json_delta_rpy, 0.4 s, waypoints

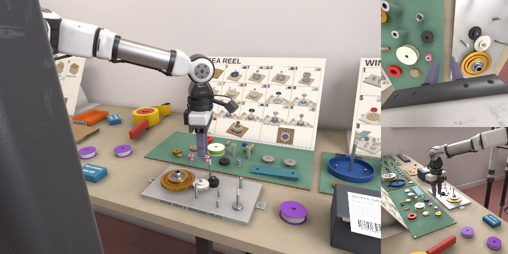R 705 -121 63, 0 0 -100, -100 -3 0, 27. Base. Camera 44 -266 411, 89 24 -38, 24 -97 -5

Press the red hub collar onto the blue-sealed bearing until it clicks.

{"arm": {"position": {"x": 160.4, "y": 23.3, "z": -13.5}, "rotation": {"roll": -0.1, "pitch": -0.4, "yaw": -10.7}, "grip": 0.52}, "base": {"forward": -0.2, "left": 0.0, "turn_left": 0.0}}
